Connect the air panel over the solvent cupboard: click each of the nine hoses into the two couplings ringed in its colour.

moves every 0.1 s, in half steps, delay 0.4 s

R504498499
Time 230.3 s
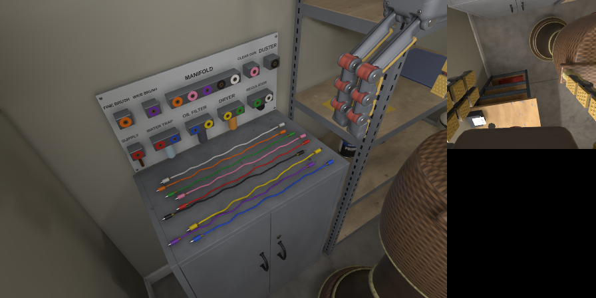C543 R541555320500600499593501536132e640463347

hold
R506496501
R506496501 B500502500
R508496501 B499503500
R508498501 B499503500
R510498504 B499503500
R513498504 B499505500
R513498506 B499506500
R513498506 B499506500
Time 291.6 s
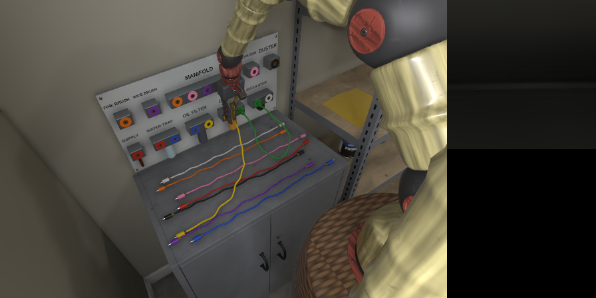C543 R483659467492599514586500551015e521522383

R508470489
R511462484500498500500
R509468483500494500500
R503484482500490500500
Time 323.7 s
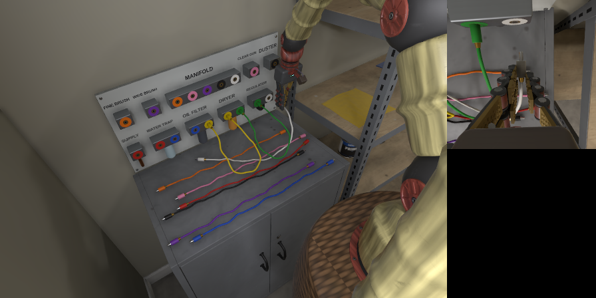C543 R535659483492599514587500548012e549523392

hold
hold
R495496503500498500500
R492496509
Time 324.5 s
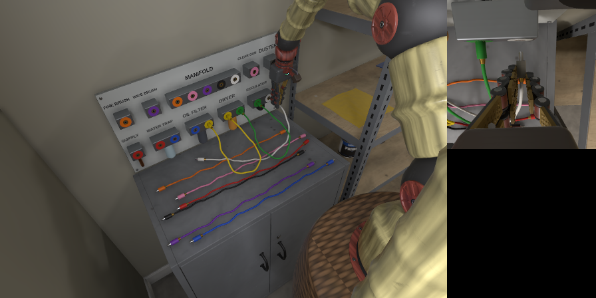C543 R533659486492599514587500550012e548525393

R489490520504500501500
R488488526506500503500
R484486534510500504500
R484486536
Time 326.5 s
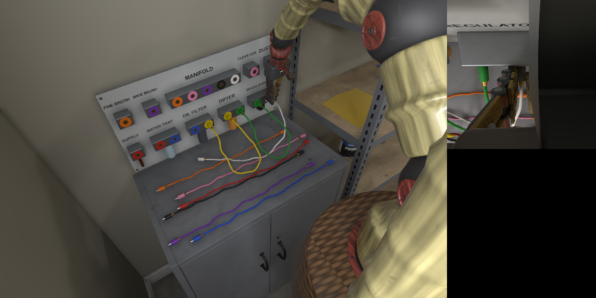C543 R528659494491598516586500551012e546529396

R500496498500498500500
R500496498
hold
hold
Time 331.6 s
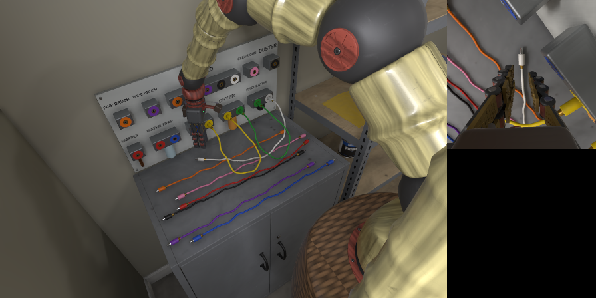C543 R451672444492600502514499599023e502533378

R502542498
R502526498
R502512498
R502504498500500502477
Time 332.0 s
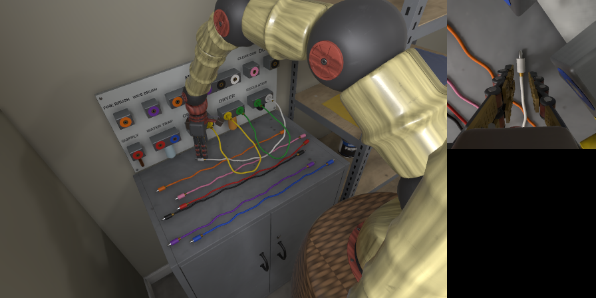C543 R451686444492600503515498599023e500543381

hold
hold
hold
hold
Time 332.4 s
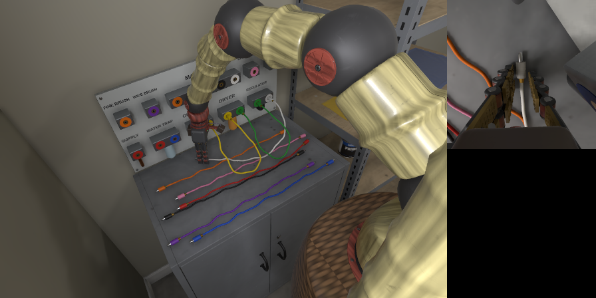C543 R451691444492600503515498599023e499546382

hold
hold
hold
hold
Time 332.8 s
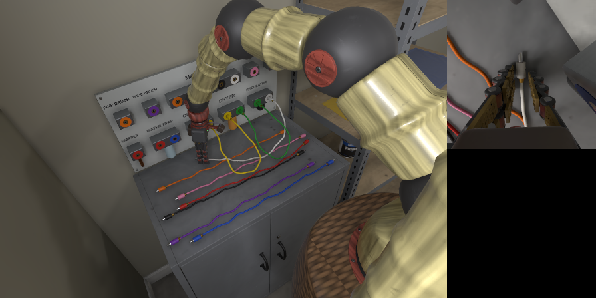C543 R451691444492600502515499599020e499547382

hold
hold
hold
R504502499502500500500
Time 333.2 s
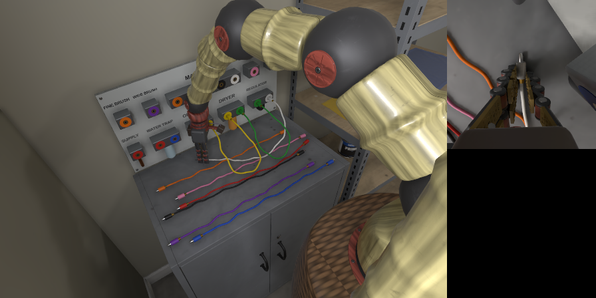C543 R451691444492600502515499599013e499547382

hold
R504502499
hold
hold
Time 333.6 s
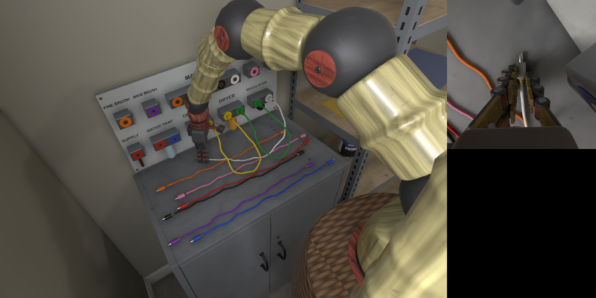C543 R451691444492600502515499599012e499547382

R504498499
R505494497
R507480495
R510464491500502500500
R512442486
R518426477500504500500
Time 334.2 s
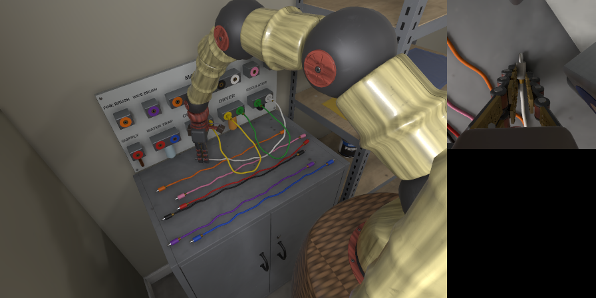C543 R451691445492600503515498599012e499546382

R525412470500504500500
R533408461498506500500
R540414454498508500500
R548428445498510498500
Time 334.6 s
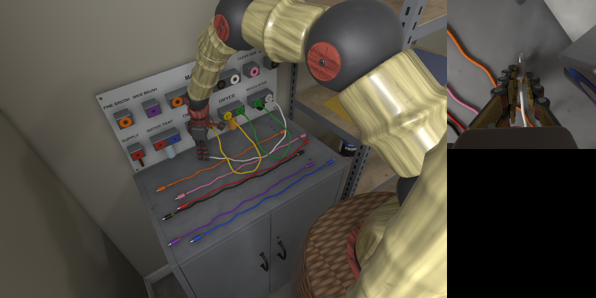C543 R453684443491600504516498599012e501536379

R555450436498510498500
R560470429498510500500
R568494422498512500500
R572508419498514500500
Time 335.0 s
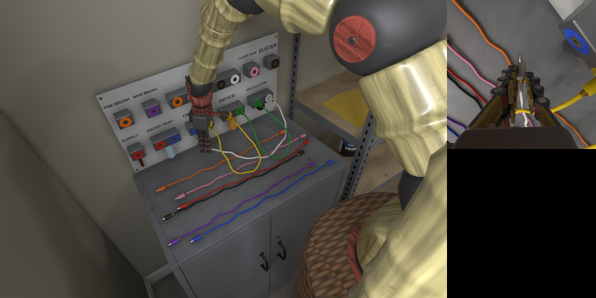C543 R458668436491599504520498598012e506521373

R575516413498514498500
R577518413498514498500
R576518419498514500500
R579514430498514500500
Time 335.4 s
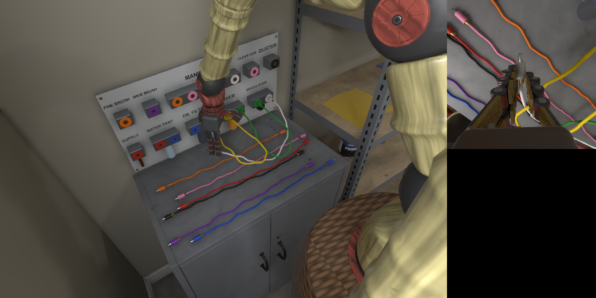C543 R470661421491599505528498596012e513509365

R581504451498514500500
R587494474498514500500
R591484501498516500500
R596476522498516498500
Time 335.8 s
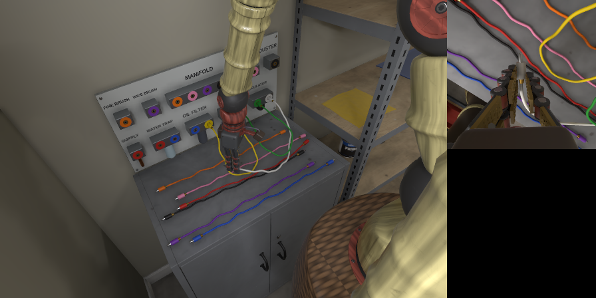C543 R487666402492600505539498592012e520503358

R597470536498514498500
R600466547500514498500
R601464549500514498500
R599464549500514498500
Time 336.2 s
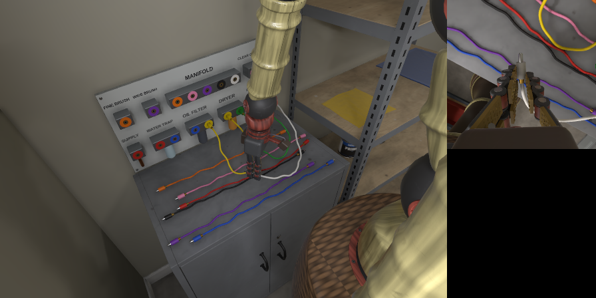C543 R506665398492600505549499587012e531499358

R597464549500516498500
R593464550500516498500
R574460553500514498500
R547458557500514498500
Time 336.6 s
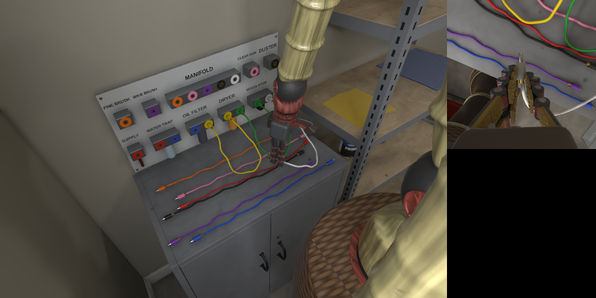C543 R526658408493600505558500582012e545495359

R513456557499514496500
R480454560500514498500
R449450561500514498500
R429448561500514500500
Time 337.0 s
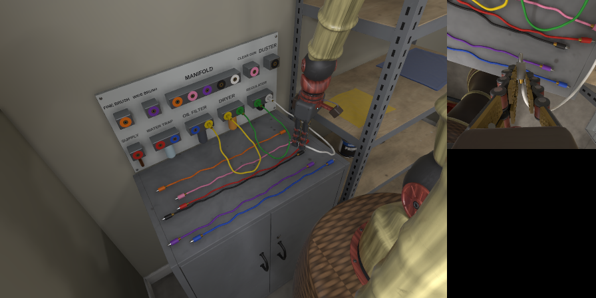C543 R542652417493600506565500576012e553493359

R421446562500514500500
R419448562500514500500
R419448562502516500500
R421448562502514502500
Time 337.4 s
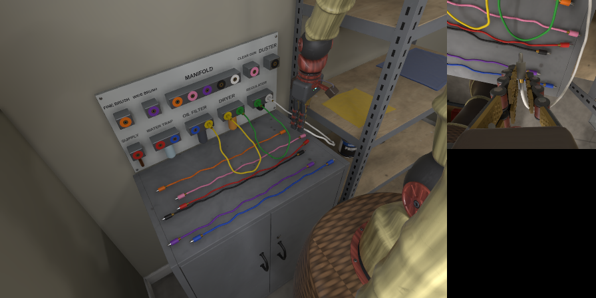C543 R538642431495600506574500568012e549491361

R423448560502514502500
R425452561500514502500
R431462562500512500500
R440472559502508500500
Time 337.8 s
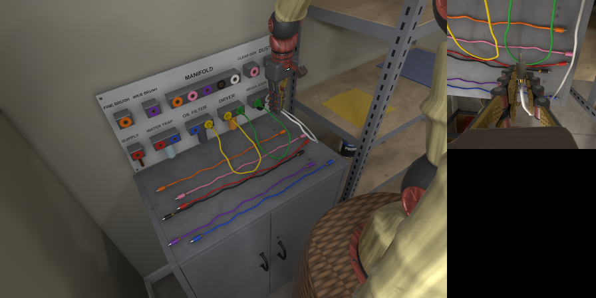C543 R521631445497600506581499559012e541493364

R453482551502506500500
R469488539
R482494525
R491496517502500502500
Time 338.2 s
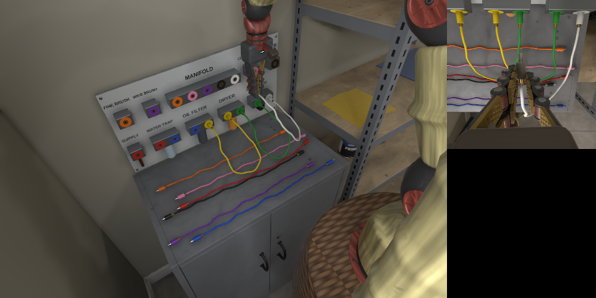C543 R505623458497600506586500552012e534498370

R499498506
hold
hold
hold
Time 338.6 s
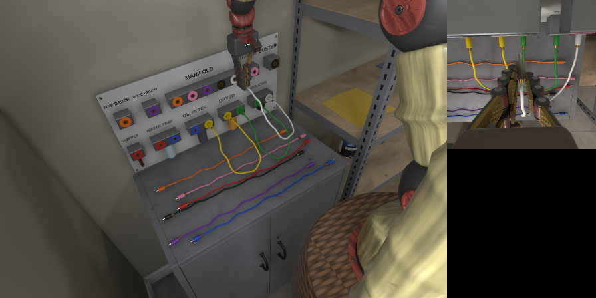C543 R498621466497600506587499550012e531502374

R499498504
R494498511
R491498517
R491498519502500502500
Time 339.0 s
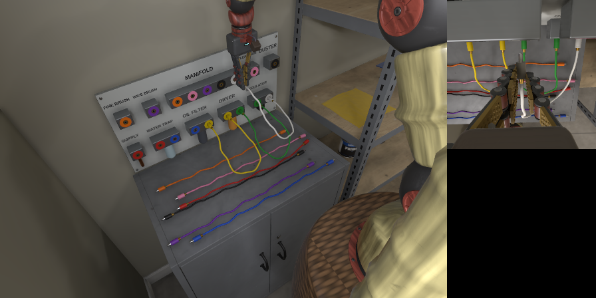C543 R498621467496600507587500550012e531502374

R491496519
R493494517
R493492519504500503500
R490490525506500503500
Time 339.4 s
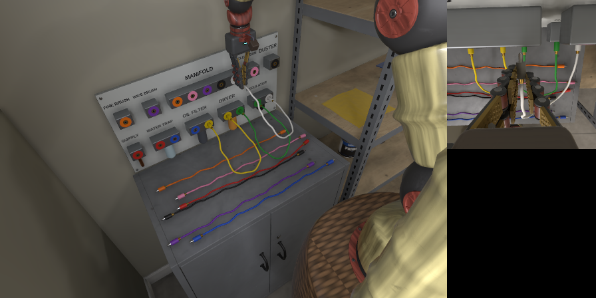C543 R496622470496600506587500550012e530504376

R489488529508502503500
R486486534510502504500
R484486538
R486484534509500506500
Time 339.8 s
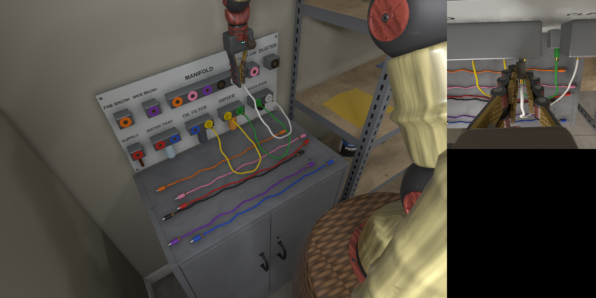C543 R494622472495600507587501550012e530506378

R486484536
R487484532
R493488519510502504500
R499492508506502501500
